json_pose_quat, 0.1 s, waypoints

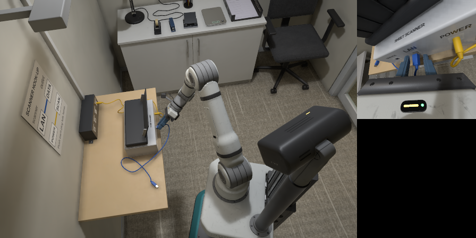R 461 -263 56, 56 58 -59, 28 -80 -53, 32. Base. Camera 125 447 1246, 17 -53 -83, -98 -21 -7
{"arm": {"position": [0.461, -0.263, 0.056], "rotation": [0.312, -0.891, -0.041, -0.327], "gripper": 0.032}, "base": [0.000, 0.000, 0.000]}

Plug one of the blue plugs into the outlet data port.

{"arm": {"position": [0.459, -0.261, 0.057], "rotation": [0.139, -0.933, -0.126, -0.308]}}
